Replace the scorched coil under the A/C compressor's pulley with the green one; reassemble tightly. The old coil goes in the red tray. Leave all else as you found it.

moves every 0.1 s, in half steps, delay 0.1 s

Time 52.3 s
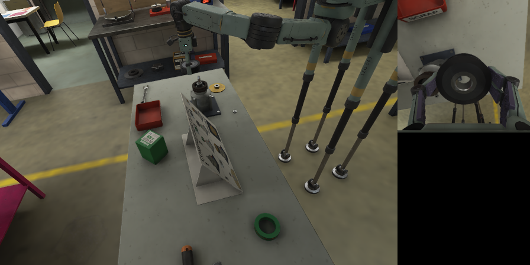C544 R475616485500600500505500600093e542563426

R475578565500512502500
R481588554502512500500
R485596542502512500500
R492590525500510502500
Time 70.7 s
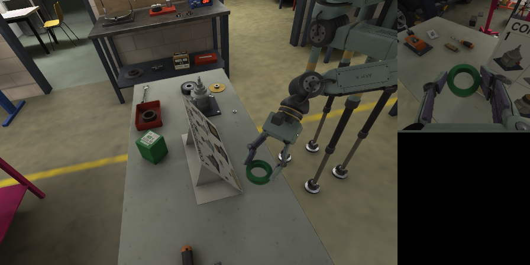C544 R527618342444561444430500571069e651578387

R491486567500512500500e510492504
R492488558500510500500e508492503
R494490558500508500500e504492503
R490490571502510500500e498490502
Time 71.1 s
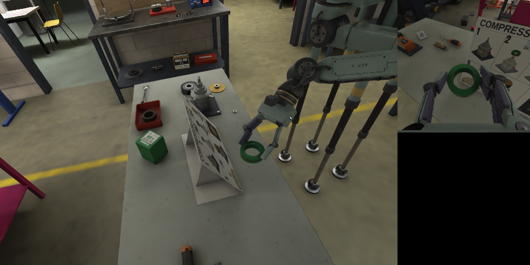C544 R526616354440562448435501576069e653577388

R485486589500514500500e498490500
R481484600500516500500e492490497
R476484605500516500500e481490493
R474484607500518500500e473488491
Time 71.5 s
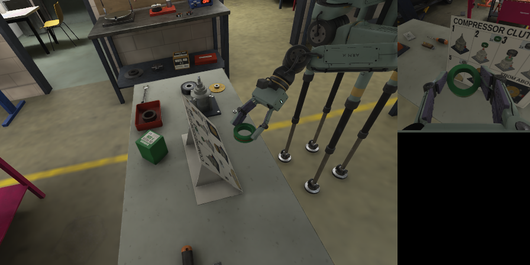C544 R523613373436562455443500582069e652575387

R469482608500518500500e464486488
R468482606502516500500e454484486
R464482605502516500500e444484484
R463484601500518502500e435482489
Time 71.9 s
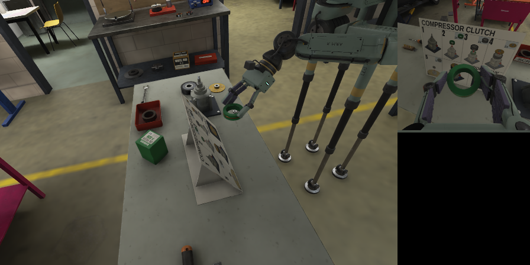C544 R516610396431562463453500588069e644572385

R461484601500518502500e431482488
R462484593500516500500e424484491
R464486583500514500500e428484494
R469488566500512500500
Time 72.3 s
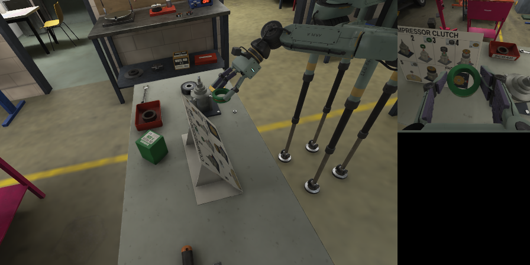C544 R508607417427562472464500593069e629568382

R475490553500510500500
R475490553500510500500
R470490560500510502500
R461488577500512502500e423484509
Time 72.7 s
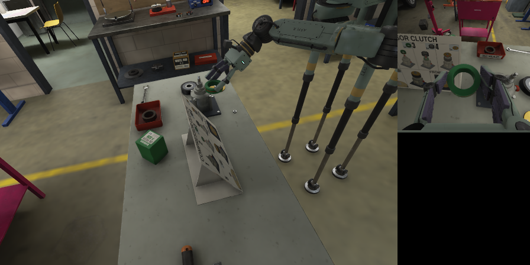C544 R502605429425562477472500596069e616566382

R454488592500516500500e410480515
R453490596500518500500e407486521
R456494592502518502500e412492526
R463504575502516502500
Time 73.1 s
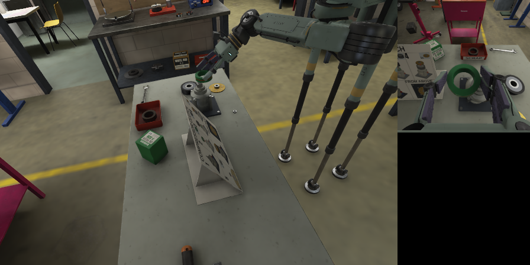C544 R492603448423562486483500598069e597562385

R472512558500514500500
R484526532500508500500
R496538511500504500500
R502540500
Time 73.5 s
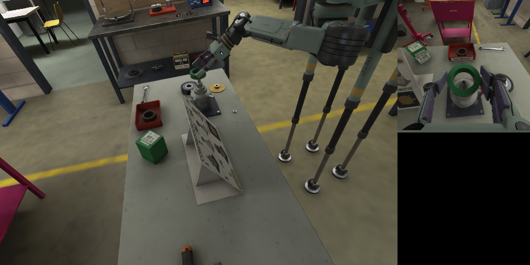C544 R486607459422562492490500600069e586563389

R502534500
R502522500
hold
hold
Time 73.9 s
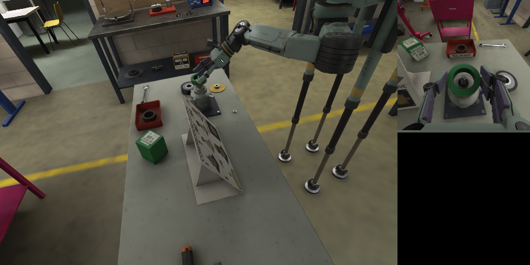C544 R487614459422562493491500600069e584568388

R500498498
hold
hold
hold
R502512500
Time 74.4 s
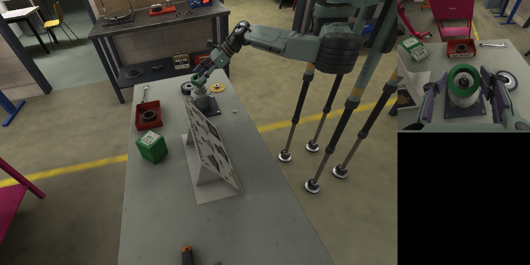C544 R487614459422562493491500600069e585568388

R502526500
R502530500e498514498
R502524500e496510501
R502518500e501510496
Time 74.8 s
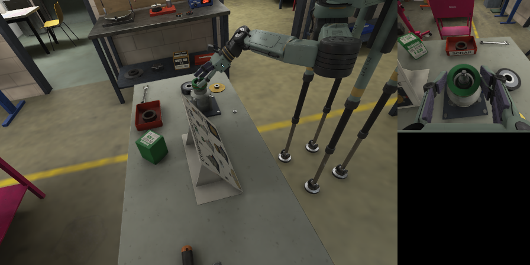C544 R487619459422562493491500600069e584571388

R500516500e498512498
R500514500e501510496
R500512500e498506500
R502508500e500506498
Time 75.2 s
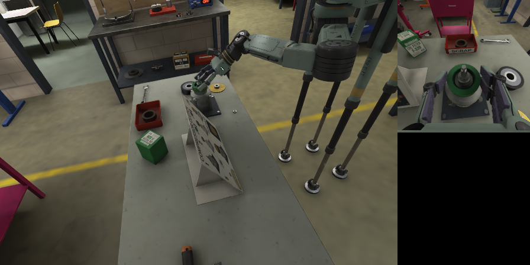C544 R487623459422562493491500600069e584573388

R502504500500500500500e500502500
Re500502500
hold
R500506500500500500510
R500502500500500500509
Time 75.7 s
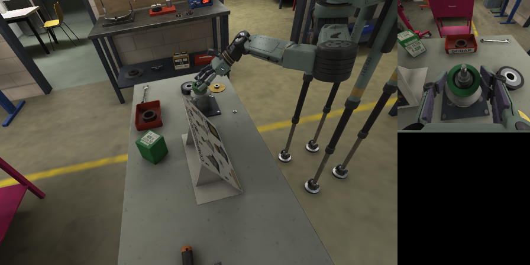C544 R487623459421561493491500600069e584574388

R500496500500500500513
hold
hold
hold
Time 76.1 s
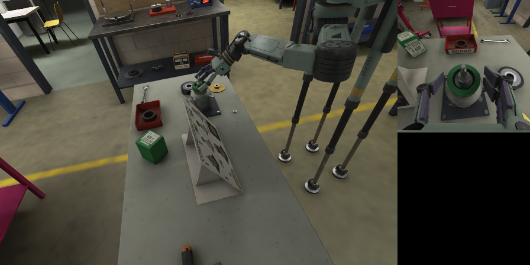C544 R487622459421561493491500600083e584574388

R500496500
R500478500
R500458500500500500525
R497440506500504498500e507456505
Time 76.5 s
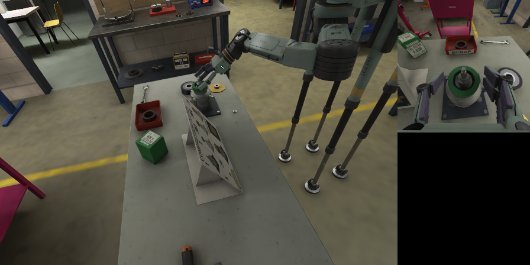C544 R487619459421561493491500600083e584573388

R493434517500508498500e503452509
R483442538500510500500e481462517
R476462559500512500500e457478525
R467488574500512498500e437488534
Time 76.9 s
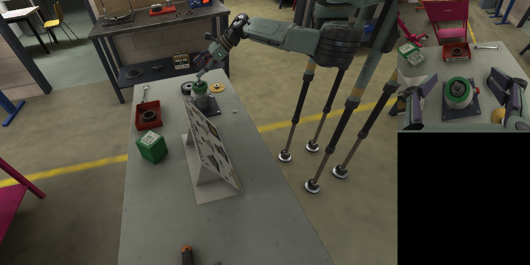C544 R484606466421562498498500600108e580563391

R466508581500512498500
R472518568500508500500
R477518553500506500500
R479522549500506500500
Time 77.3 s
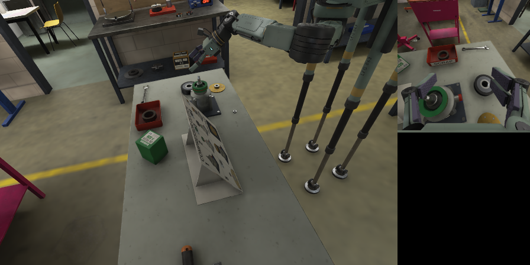C544 R478608480422563503504500600108e569564397

R477528553500508500500
R473544562500510500500
R472560570500510500500e442532545
R475578565500512500500e448544542
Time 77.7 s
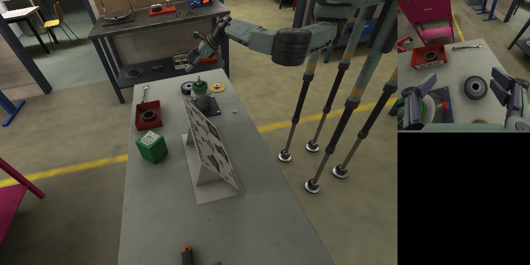C544 R472618494423563508510500599108e556569407

R478590555500512498500e458554533
R486590534502512498500e477558516
R492586521502510500500e489554506
R497566508500508500500
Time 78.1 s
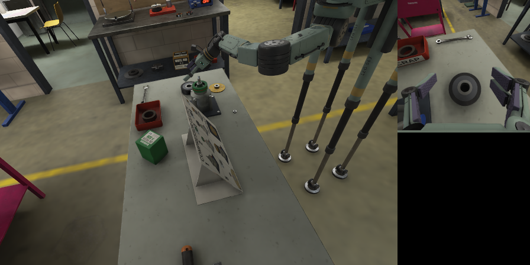C544 R468635502424564514518500598108e550578411

R499544504
R500522500500502500500
hold
R500502498
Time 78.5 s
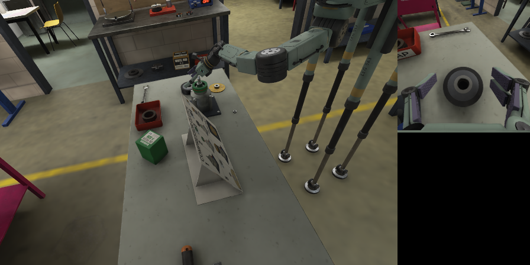C544 R468643503425564516521500598108e549585412

hold
hold
hold
R500512500
R500524500
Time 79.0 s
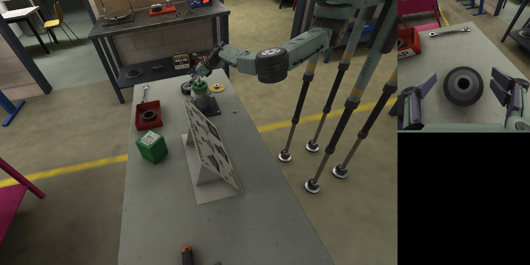C544 R468643503425564516521500598108e549585412

R500532500
R500532498
R500528500e500514500
R500524500e500510500
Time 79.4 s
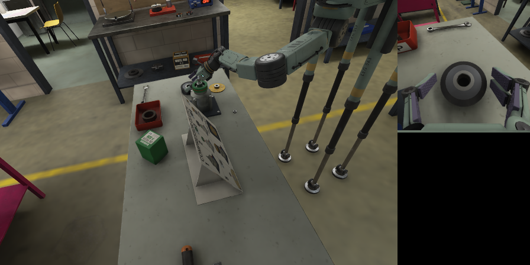C544 R468650503425564516521500598108e549590412

R502514500
hold
hold
R500500500500500500460
R500500500500500500460
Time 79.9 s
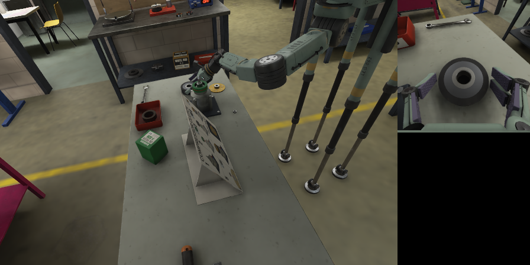C544 R468652503425564516521500598108e549591412

R500500500500500500460
R498498500500500500460
R498498500500500500460
R500500500500502500490
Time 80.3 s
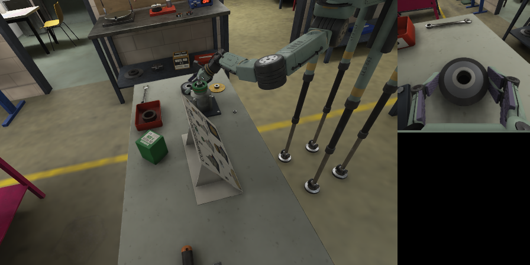C544 R468652503425564516521500598094e549591412

R500500500500500500490
R500500500500500500490
R500496500
R500478500
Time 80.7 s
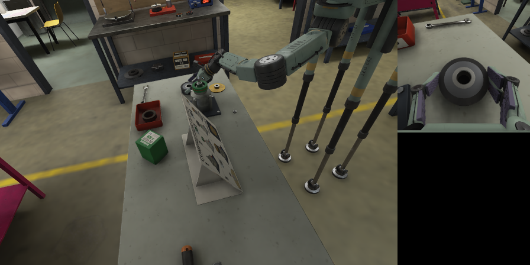C544 R468652503425564516521500598094e549591412

R500454500500498500500
R500420498500494500500e500452500
R505398495500490500500e500434500
R506388487500488502500e507430495
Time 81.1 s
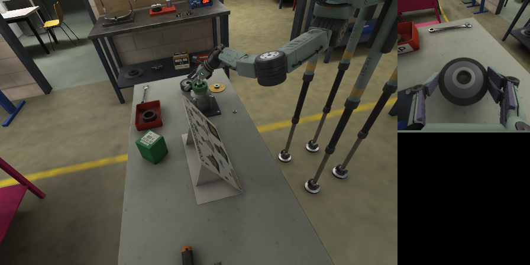C544 R468645502425565515519500598093e549586412

R508392477502488502500e516436491
R512394466502488502500e525440484
R518396454500488502500e534440477
R524412439500488502500e546448469
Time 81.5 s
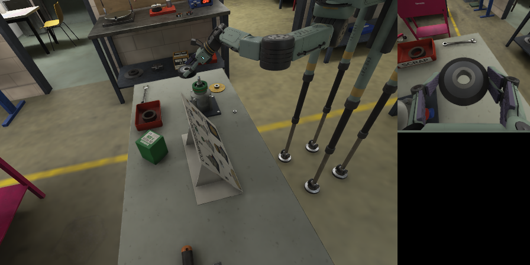C544 R470622498424565508510499599093e552572410

R526430431500488502500e556460459
R523452435500490502500e553474460
R522468445500492502500e546484467
R521478449500494502500e543490471
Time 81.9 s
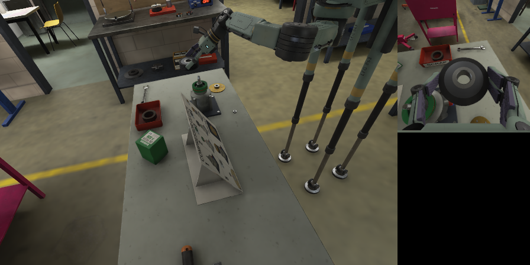C544 R475608485424565502503500600093e562564402

R522482445500494500500e548492470
R526482431500492500500e559496463
R532484420500490502500e572498459
R531490422500490502500e569500465
